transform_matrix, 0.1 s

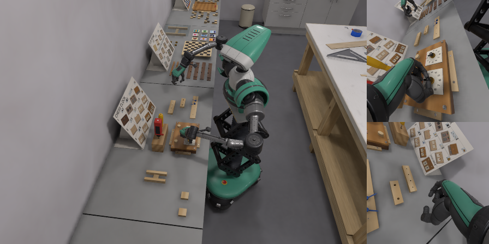R 390 -300 995, 1 -1 -100, 90 43 0, 16, tips 17 25 107, 17 69 108, 6 43 74, -10 41 66, -22 39 60. L 409 209 916, -1 -9 -100, -12 99 -9, 2, tips 17 -33 106, 18 -57 108, 7 -43 69, -10 -41 61, -21 -40 55. Base. Camera 661 1355 2155, -14 -72 -68, -98 18 1
right matrix: -0.426 0.905 0.007 0.390 0.905 0.426 -0.013 -0.300 -0.014 0.001 -1.000 0.995; gripper: 0.016; thumb: 0.017 0.025 0.107; index: 0.017 0.069 0.108; middle: 0.006 0.043 0.074; ring: -0.010 0.041 0.066; little: -0.022 0.039 0.060
left matrix: -0.993 -0.115 -0.009 0.409 -0.114 0.990 -0.087 0.209 0.019 -0.085 -0.996 0.916; gripper: 0.002; thumb: 0.017 -0.033 0.106; index: 0.018 -0.057 0.108; middle: 0.007 -0.043 0.069; ring: -0.010 -0.041 0.061; little: -0.021 -0.040 0.055
base: 0.000 0.000 0.000

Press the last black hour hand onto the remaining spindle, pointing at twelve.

right matrix: -0.426 0.905 0.007 0.390 0.905 0.426 -0.013 -0.300 -0.015 0.001 -1.000 0.995; middle: 0.007 0.044 0.073; ring: -0.010 0.040 0.065; little: -0.021 0.039 0.060
left matrix: -0.993 -0.115 -0.009 0.408 -0.114 0.990 -0.087 0.210 0.019 -0.086 -0.996 0.925; gripper: 0.000; thumb: 0.017 -0.034 0.105; index: 0.019 -0.054 0.107
